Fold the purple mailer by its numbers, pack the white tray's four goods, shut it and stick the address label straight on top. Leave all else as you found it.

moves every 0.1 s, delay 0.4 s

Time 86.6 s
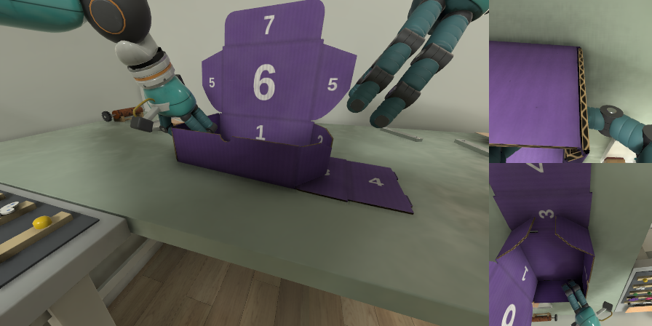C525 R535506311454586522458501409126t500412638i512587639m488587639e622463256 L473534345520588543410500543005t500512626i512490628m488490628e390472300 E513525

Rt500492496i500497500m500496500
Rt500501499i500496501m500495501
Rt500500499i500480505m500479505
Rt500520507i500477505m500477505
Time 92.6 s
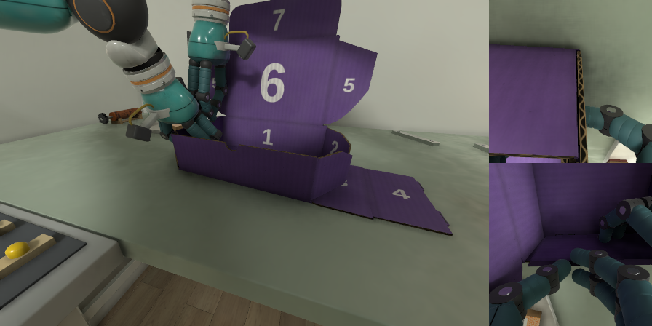C525 R482516348489599512456506411000t500492645i512508647m488509647e542460290 L476535337521588542410501544006t500512627i512489629m488489629e391474301 E513525

Rt500490507
Rt500489506
Rt500488505
R499515499t500488504 Lm500502500
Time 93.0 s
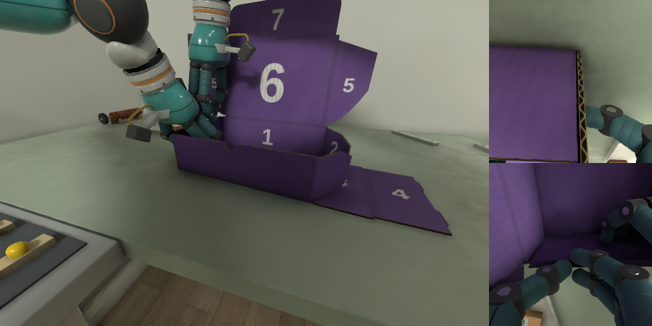C524 R482516348489599512456506411000t500493644i512508647m488509647e543461291 L476535337521588542410500544006t500512627i512489630m488489629e391474301 E513525

R499512499t500488503 Lt500499500i500501500m500501500
R499509500t500489501 Lt500501500i500499500m500499500
R500504501t500491500 Lt500502500i500498500m500498500
R500498501t500493500 Lt500504500i500496500m500496500
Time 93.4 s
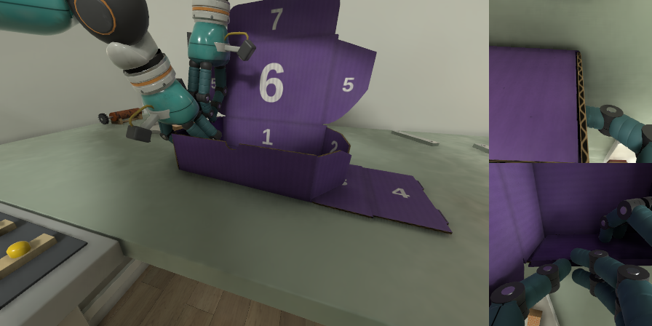C524 R482516348489599513456507411000t500492646i512508647m488509647e543461291 L476535337521588542410500544006t500512627i512489630m488489629e391474301 E513525

R501486500t500497501 Lt500505501i500495500m500495500
R503476497500500502500t500504500e510484500 Lt500512502i500488500m500488500
R513478488501500504500t500506500 Li500489501m500489501
R522485480503499505500t500505500 Lt500508502
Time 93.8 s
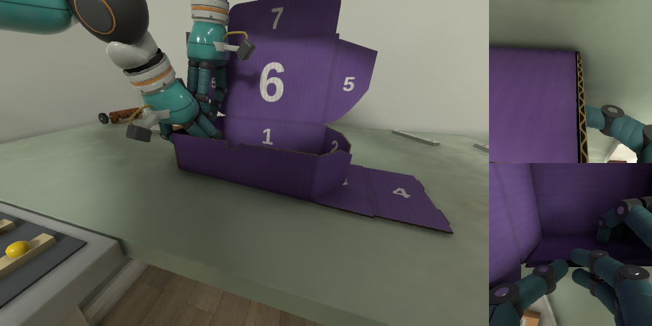C525 R482516348490599511456506410003t500488645i512508647m488509647e543461290 L476535337521588542410501544008t500513627i512488630m488488629e391474301 E513525

R526489477503499506500t500503500
R525491477502500506500t500502500 Lt500502500
R519494483501500505500
R508498492
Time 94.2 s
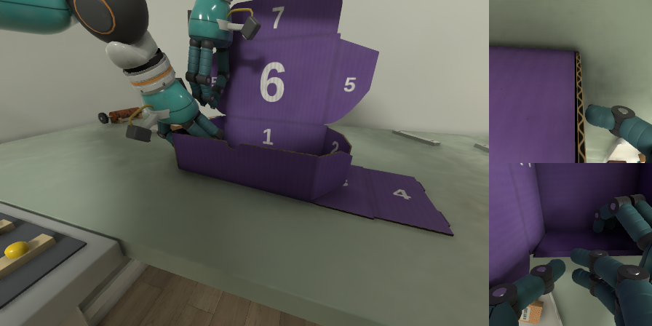C525 R484508345487598512456505411004t500487646i512508647m488509647e549456291 L476535337521588542410501544029t500523629i512478630m488478630e391474301 E513525

hold
hold
hold
R501500500
